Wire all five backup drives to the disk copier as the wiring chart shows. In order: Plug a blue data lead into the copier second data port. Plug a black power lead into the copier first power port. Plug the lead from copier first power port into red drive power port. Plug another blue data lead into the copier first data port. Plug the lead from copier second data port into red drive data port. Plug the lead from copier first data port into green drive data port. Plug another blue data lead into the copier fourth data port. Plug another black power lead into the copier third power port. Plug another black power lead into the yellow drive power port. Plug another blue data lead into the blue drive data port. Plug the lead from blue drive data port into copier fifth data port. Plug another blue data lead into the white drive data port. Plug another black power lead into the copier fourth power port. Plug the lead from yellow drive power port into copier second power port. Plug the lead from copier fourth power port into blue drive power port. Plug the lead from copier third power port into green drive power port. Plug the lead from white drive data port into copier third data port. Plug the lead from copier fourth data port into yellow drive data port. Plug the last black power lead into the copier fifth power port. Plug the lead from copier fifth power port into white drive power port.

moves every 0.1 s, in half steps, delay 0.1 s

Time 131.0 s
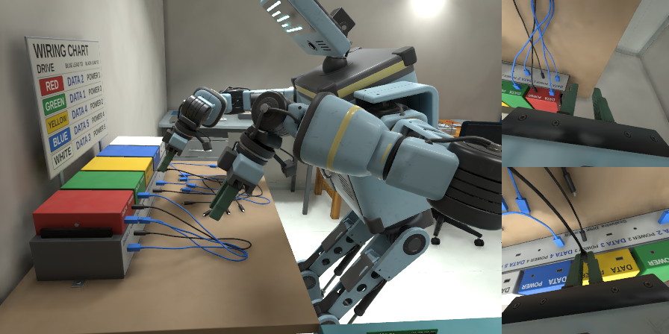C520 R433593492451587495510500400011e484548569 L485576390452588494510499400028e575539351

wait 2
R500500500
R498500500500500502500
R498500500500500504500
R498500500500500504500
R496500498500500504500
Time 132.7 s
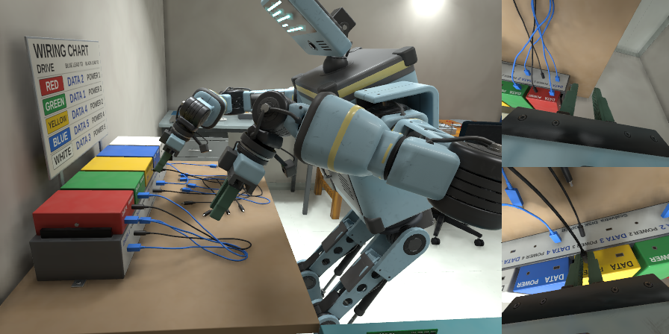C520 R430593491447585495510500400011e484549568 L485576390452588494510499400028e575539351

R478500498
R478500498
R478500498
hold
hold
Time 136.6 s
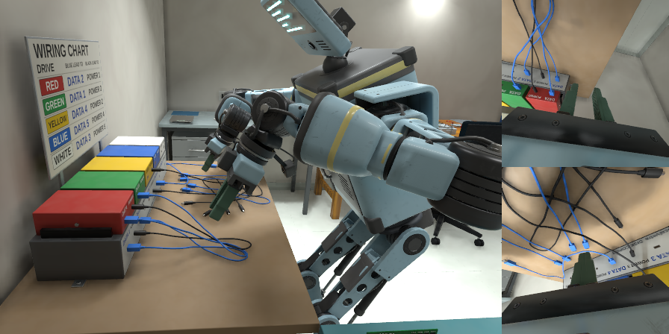C520 R463601515452587515472500404000e488551584 L485576390452588494510499400028e575539351

R469556509
R463566508e508524505
R463562510e506520505
R465548511
R465530511
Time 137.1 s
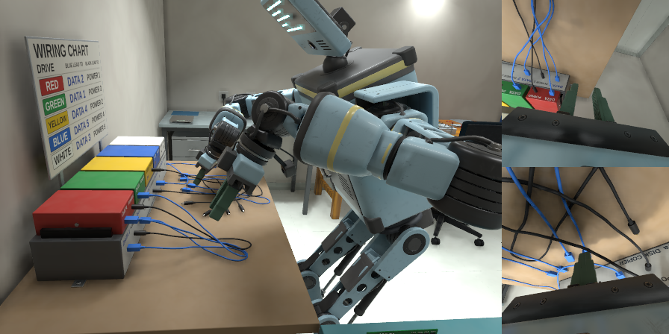C520 R456614518453587514473501404000e489557587 L485576390452588494510499400028e575539351

R465512509
R471504507500500500528
R483500504
hold
hold
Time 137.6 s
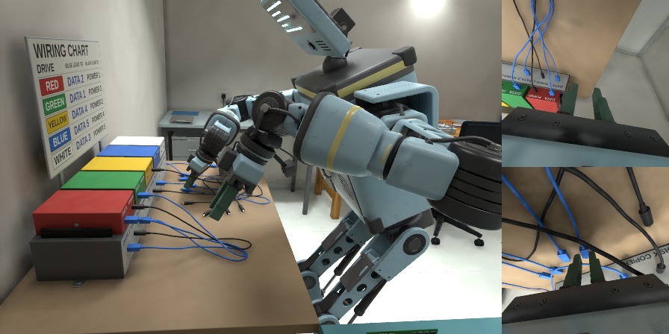C520 R448619520453587514473501404022e490558588 L485576390452588494510499400028e575539351

hold
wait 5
R498502500
R496504500500498502500
R496508500
R498510502500498500500
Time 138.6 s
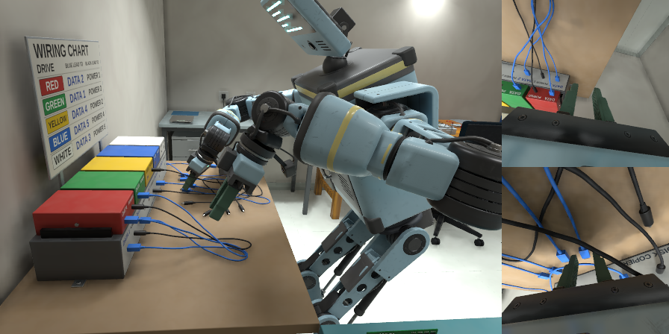C520 R447619520452587514474501404028e490558588 L485576390452588494510499400028e575539351

R498510502
R496510502
R498512500
R498512500
R500510500
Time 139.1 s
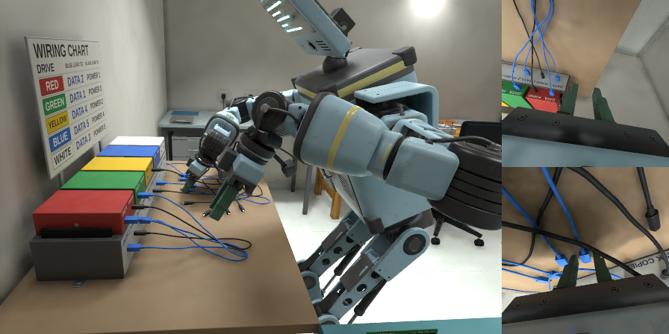C520 R447622520452587513474501403028e490560588 L485576390452588494510499400028e575539351

R500500500
hold
hold
hold
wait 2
R500500502500500500472
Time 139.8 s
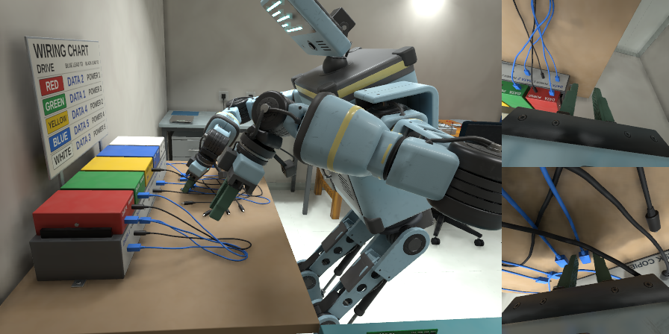C520 R447622520452587513474501403028e490560588 L485576390452588494510499400028e575539351

hold
hold
hold
R502500498
R513494495
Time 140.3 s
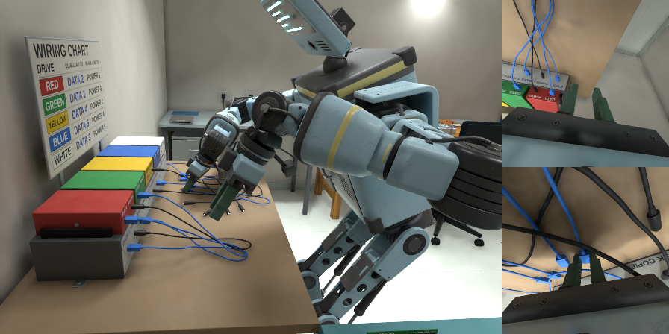C520 R447622521452587513474501403016e491560588 L485576390452588494510499400028e575539351

R527484493498500500500
R537472490
R543460490
R543444488
R539432490e490468495
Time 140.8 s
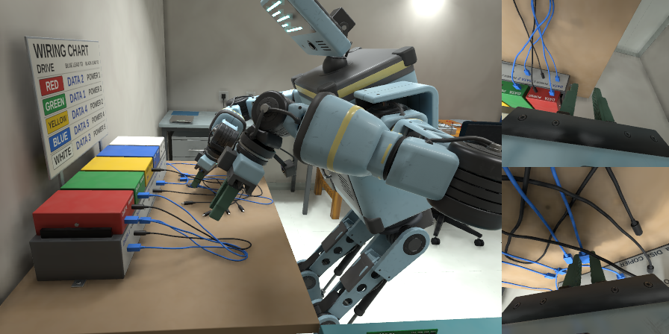C520 R456615518452587513474500403016e490559588 L485576390452588494510499400028e575539351

R533428487502498500500e489462493
R520430486502492500500e491464493
R476444481500482500500e494468497
R434462477500472500500e496470500
R412470475500468500500
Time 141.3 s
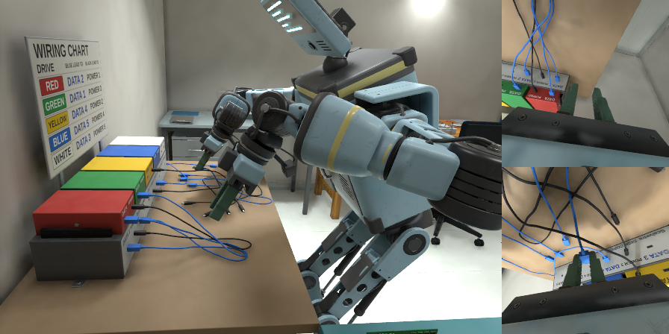C520 R457598514451587508484500401016e488550587 L485576390452588494510499400028e575539351

R410474475500466500500
R422482480500472500500
R433488485498480502500
R447496489498488502500
R462502494e495494487
